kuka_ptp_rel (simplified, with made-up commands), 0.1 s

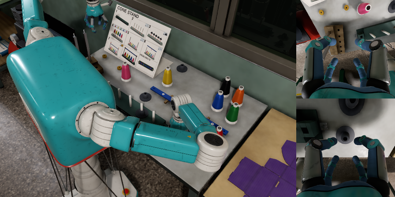R joints 62 64 -78 120 -106 76 14, 367 -257 93, -1 -1 -100, -54 -84 1, 52, tips 0 -33 123, 33 0 123, 0 33 123, -32 0 123. L joints 68 95 -51 120 -73 95 -5, 360 392 325, 1 0 -100, 66 -75 0, 58, tips 0 35 123, 35 0 123, 0 -36 123, -36 0 123. Torso joints 503. Base. Camera -171 -786 1116, 40 56 -72, 81 -59 -1

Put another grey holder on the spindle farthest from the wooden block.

R: PTP_REL {A1 -0.30, A2 -0.55, A3 -1.02, A4 -0.74, A5 -0.88, A6 -0.94, A7 0.02}
R: GRIP(50.2)
R: SET_thumb({thumb_x 0.0, thumb_y 2.5, thumb_z 0.0})
R: SET_index({index_x -3.2, index_y 0.0, index_z 0.1})
R: SET_middle({middle_x 0.0, middle_y -1.3, middle_z 0.1})
R: SET_ring({ring_x 2.7, ring_y 0.0, ring_z 0.0})
L: PTP_REL {A1 -0.05, A2 -0.03, A3 -0.03, A4 -0.02, A5 -0.05, A6 -0.05, A7 -0.02}
L: GRIP(57.8)
